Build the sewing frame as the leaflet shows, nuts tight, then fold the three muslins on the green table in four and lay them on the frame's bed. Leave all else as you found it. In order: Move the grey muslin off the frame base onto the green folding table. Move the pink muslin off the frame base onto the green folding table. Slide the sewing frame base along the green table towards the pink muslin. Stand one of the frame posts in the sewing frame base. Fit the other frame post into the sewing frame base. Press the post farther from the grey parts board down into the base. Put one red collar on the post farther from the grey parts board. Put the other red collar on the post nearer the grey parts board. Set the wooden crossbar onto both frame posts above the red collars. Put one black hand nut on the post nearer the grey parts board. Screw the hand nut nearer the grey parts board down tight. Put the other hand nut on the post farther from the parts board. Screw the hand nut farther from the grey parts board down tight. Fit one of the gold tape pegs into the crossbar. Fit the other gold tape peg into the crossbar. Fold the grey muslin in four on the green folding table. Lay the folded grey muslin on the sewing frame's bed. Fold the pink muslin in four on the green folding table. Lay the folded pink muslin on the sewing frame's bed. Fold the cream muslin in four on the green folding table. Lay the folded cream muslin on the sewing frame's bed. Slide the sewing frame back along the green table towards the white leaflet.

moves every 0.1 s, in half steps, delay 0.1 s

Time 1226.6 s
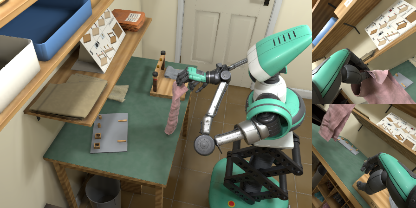C543 R564799611445582483422443476029t515525624i521569625m504569625r488570622l473571609e684748647 L532726541432572513571569486000t515461625i522448626m504449626r488453621l472451609e555759465

B491440500
B491439500
B491439500
B491439500
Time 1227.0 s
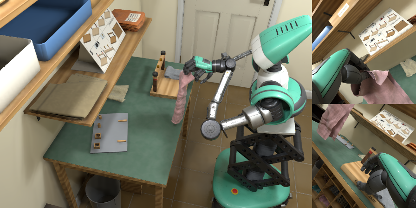C543 R574799635445582483422443476029t515525624i521569625m504569625r488570622l473571609e694748670 L542726564432572513571569486000t515461625i522448626m504449626r488453621l472451609e565759487

B491439500
B491440500
B491441500
B492443500
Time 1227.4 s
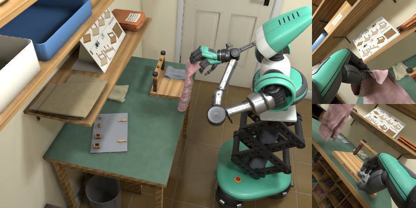C543 R584799658445582483422443476029t515525624i521569625m504569625r488570622l473571609e705748693 L552726588432572513571569486000t515461625i522448626m504449626r488453621l472451609e576759511

B492445499
B492447499
B493449500
B493452500
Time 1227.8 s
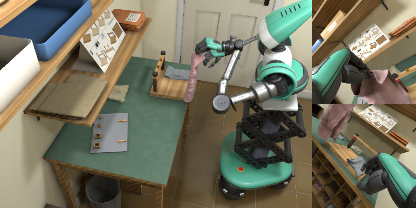C543 R594799679445582483422443476029t515525624i521569625m504569625r488570622l473571609e715748715 L562726609432572513571569486000t515461625i522448626m504449626r488453621l472451609e585759532

B493455500
B494459500
B495462500
B495466500
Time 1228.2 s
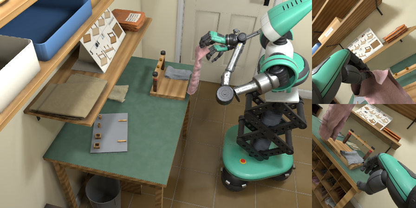C543 R601799696445582483422443476029t515525624i521569625m504569625r488570622l473571609e722748732 L569726626432572513571569486000t515461625i522448626m504449626r488453621l472451609e593759550

B495469500
B496474500
B497478500
B497482500
